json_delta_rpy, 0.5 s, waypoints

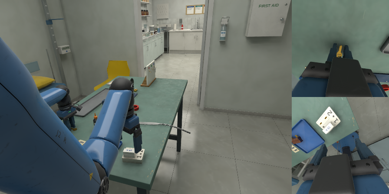R 460 22 992, 0 0 -100, 0 -100 0, 94. L 463 523 862, 0 0 -100, 96 29 0, 24. Base. Camera 108 -396 1423, 68 61 -41, 65 -76 -5

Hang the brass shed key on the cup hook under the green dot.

{"right": {"position": {"x": 0.6, "y": 0.5, "z": -0.3}}, "left": {"position": {"x": 0.1, "y": 0.0, "z": -2.3}, "grip": 0.00}, "base": {"forward": -0.1, "left": 0.1, "turn_left": 0.0}}
